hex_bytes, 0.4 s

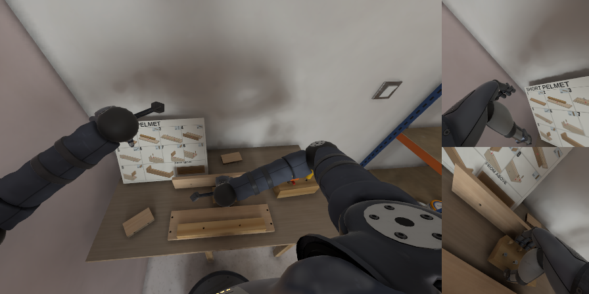R 6 660 346, 9 100 2, -9 -1 100, 56, tips 15 12 124, 21 82 126, 4 82 126, -13 82 121, -27 79 109. L -324 340 400, -29 91 30, 63 42 -65, 96, tips 15 9 124, 21 -102 125, 4 -102 125, -12 -102 122, -27 -99 105. Base. Camera 1553, 0 72 69, 100 0 0

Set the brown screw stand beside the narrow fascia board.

80380582480F8027FF932800800800800800800800800800800800800800800800800800800800800800000800800800800800800800800800800800800800800800800800800
